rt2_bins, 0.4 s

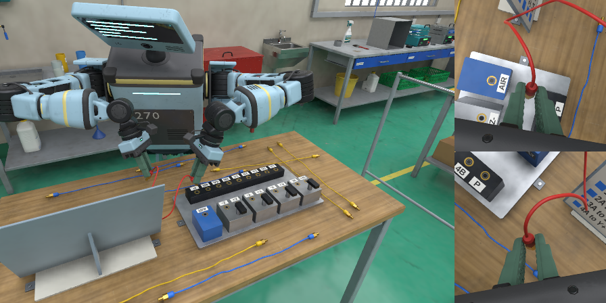R 416 -10 146, 23 32 -92, 95 -26 15, 14. L 467 141 158, 16 -35 -93, -90 -43 1, 14. Base. Camera 1183 157 696, -85 9 -52, 8 100 4

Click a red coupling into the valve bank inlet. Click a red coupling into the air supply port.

0 116 203 136 175 127 106 255 159 152 137 86 104 124 254 128 128 128
